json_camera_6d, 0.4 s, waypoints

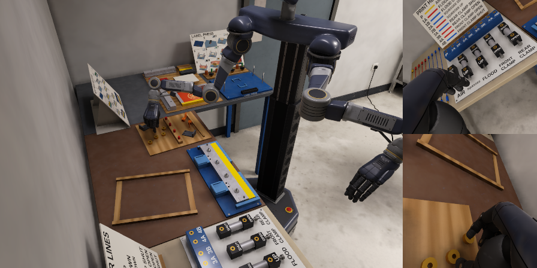R -245 -32 1598, 2 80 60, -16 59 -79, 20, tips 15 22 125, 15 71 125, 7 43 74, -10 40 66, -21 39 59. L 536 181 983, 1 80 60, 91 -26 33, 96, tips 15 12 123, 21 -106 124, 4 -106 125, -13 -107 122, -28 -104 102. Base. Camera 1014, -1 -80 -60
{"right": {"position": [-0.245, -0.032, 1.598], "rotation": [0.987, 0.080, -0.136, -0.157, 0.592, -0.791], "gripper": 0.020, "thumb": [0.015, 0.022, 0.125], "index": [0.015, 0.071, 0.125], "middle": [0.007, 0.043, 0.074], "ring": [-0.010, 0.040, 0.066], "little": [-0.021, 0.039, 0.059]}, "left": {"position": [0.536, 0.181, 0.983], "rotation": [-0.415, -0.546, 0.728, 0.910, -0.258, 0.325], "gripper": 0.096, "thumb": [0.015, 0.012, 0.123], "index": [0.021, -0.106, 0.124], "middle": [0.004, -0.106, 0.125], "ring": [-0.013, -0.107, 0.122], "little": [-0.028, -0.104, 0.102]}, "base": [0.000, 0.000, 0.000]}

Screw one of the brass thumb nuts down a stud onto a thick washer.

{"right": {"position": [-0.252, -0.014, 1.618], "rotation": [0.992, 0.065, -0.105, -0.124, 0.593, -0.796], "gripper": 0.020, "thumb": [0.015, 0.022, 0.124], "index": [0.015, 0.072, 0.125], "middle": [0.007, 0.044, 0.074], "ring": [-0.010, 0.040, 0.065], "little": [-0.021, 0.039, 0.059]}, "left": {"position": [0.536, 0.181, 0.983], "rotation": [-0.415, -0.547, 0.727, 0.910, -0.259, 0.325], "gripper": 0.096, "thumb": [0.015, 0.012, 0.123], "index": [0.021, -0.106, 0.124], "middle": [0.004, -0.106, 0.125], "ring": [-0.013, -0.107, 0.122], "little": [-0.028, -0.104, 0.102]}, "base": [0.000, 0.000, 0.000]}
